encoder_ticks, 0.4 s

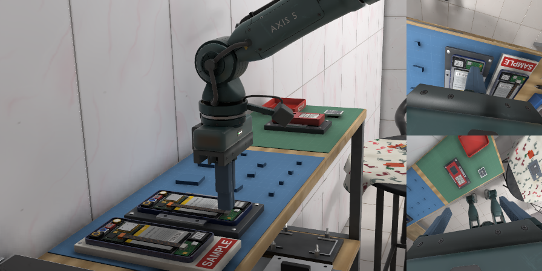R joints 125 7 -95 78 -56 97 -109, 415 30 282, 0 0 -100, 0 -100 0, 110. L joints 17 117 -49 94 116 -60 -1, 273 614 41, 0 1 -100, -29 96 1, 0. Torso joints 353. Camera -260 1240 382, 65 -71 -28, -75 -66 -4
3469,2126,970,2931,1411,3151,813,110,2236,3374,1487,3123,3368,1364,2037,0,353

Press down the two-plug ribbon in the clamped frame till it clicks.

3469,2123,969,2927,1411,3152,812,110,2228,3358,1485,3115,3358,1372,2039,0,353
